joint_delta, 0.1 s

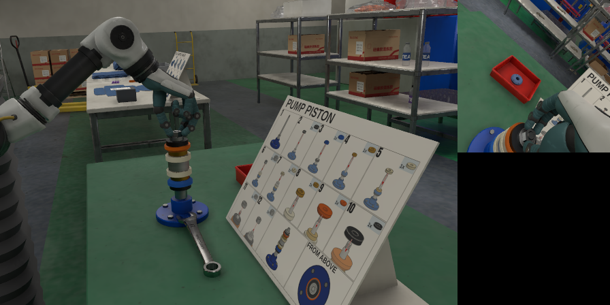R joints 14 15 114 14 -90 6, 485 -292 1002, 0 1 -100, 100 -1 0, 14, tips 13 33 124, 24 60 124, 6 63 125, -10 41 60, -22 40 54. Torso joints 444. Base. Camera 240 -1144 1209, 38 88 -29, 91 -40 -4

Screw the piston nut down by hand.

R528377454222472669486t505518495i499495499m500491496r500501497l500501499 B500500500
